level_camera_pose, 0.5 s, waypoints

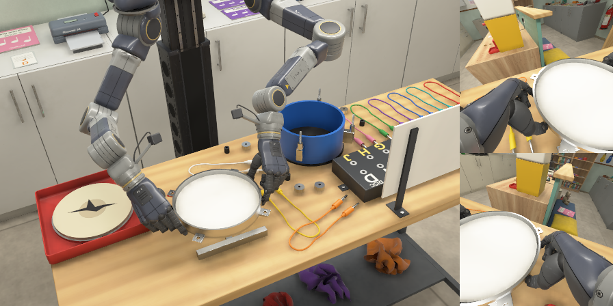R -173 806 809, 40 89 19, 43 0 -90, 40, tips 14 9 124, 15 84 125, 6 44 74, -10 40 66, -21 39 60. L 18 807 901, -41 89 -20, -44 0 90, 40, tips 14 -9 124, 15 -85 125, 6 -44 74, -10 -40 66, -22 -39 59. Base. Camera 866, -4 60 80, 100 6 0
R457702452540589519543500410040t500500500i500500500m500500500r500500500l500500500 L504702475459589480456500590040t500500500i500500500m500500500r500500500l500500500 B500500500

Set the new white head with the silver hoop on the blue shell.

R459697455541589519544500410039t505501500i501499500r500500501 L506697478459589480456500590039t504500500i501500500r500500501
